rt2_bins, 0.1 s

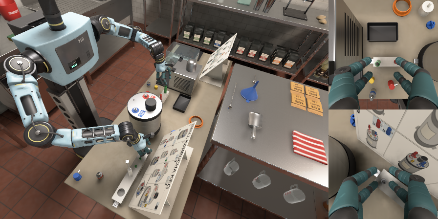R 576 -144 849, 30 25 -92, 63 -78 -1, 23, tips 18 -20 131, 19 20 131, -19 20 131, -19 -20 131. L 476 301 953, 34 0 -94, -1 -100 0, 50, tips 19 33 131, 19 -32 131, -19 -32 131, -19 32 131. Base. Camera 780 -489 1682, -22 59 -78, 90 42 7

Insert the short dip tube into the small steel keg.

0 128 128 126 128 127 129 201 128 128 128 128 128 128 128 128 128 128 128 128 128 128 128 128 128 128 142 128 128 128 128 128 128 128 128 128 128 128 128 128 128 128
